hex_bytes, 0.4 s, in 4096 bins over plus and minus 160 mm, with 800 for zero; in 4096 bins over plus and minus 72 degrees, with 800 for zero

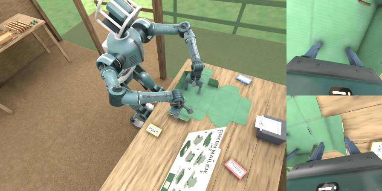R 82 871 479, 8 99 11, -53 13 -84, 66. L 209 928 678, -8 99 -13, -85 0 52, 80. Base. Camera 1744, -13 80 58, 99 16 0

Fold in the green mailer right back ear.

8B368D7288358018076A280080080080080080044F800800800
